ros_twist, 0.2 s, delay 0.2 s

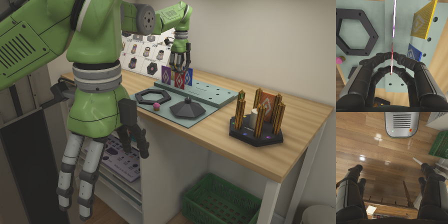R 362 -140 225, 0 0 -100, 0 100 0, 126, tips 18 -74 147, 18 74 147, -18 74 147, -18 -74 147. L 114 673 112, 0 0 -100, 23 97 0, 0, tips 18 6 145, 18 -6 145, -18 -6 146, -18 6 145. Base. Camera 586 -384 501, -40 79 -46, 89 45 1

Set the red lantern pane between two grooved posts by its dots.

right_twist: {linear: {x: 0.000, y: 0.000, z: 0.000}, angular: {x: 0.00, y: 0.00, z: 0.00}}
right_gripper: {position: 0.126}
right_thumb: {thumb_x: 0.000, thumb_y: 0.000, thumb_z: 0.000}
right_index: {index_x: 0.000, index_y: 0.000, index_z: 0.000}
right_middle: {middle_x: 0.000, middle_y: 0.000, middle_z: 0.000}
right_ring: {ring_x: 0.000, ring_y: 0.000, ring_z: 0.000}
left_twist: {linear: {x: 0.011, y: -0.006, z: 0.171}, angular: {x: 0.00, y: 0.00, z: 0.04}}
left_gripper: {position: 0.000}
left_thumb: {thumb_x: 0.000, thumb_y: 0.000, thumb_z: 0.000}
left_index: {index_x: 0.000, index_y: 0.000, index_z: 0.000}
left_middle: {middle_x: 0.000, middle_y: 0.000, middle_z: 0.000}
left_ring: {ring_x: 0.000, ring_y: 0.000, ring_z: 0.000}
cmd_vel: {linear: {x: 0.000, y: 0.000}, angular: {z: 0.00}}
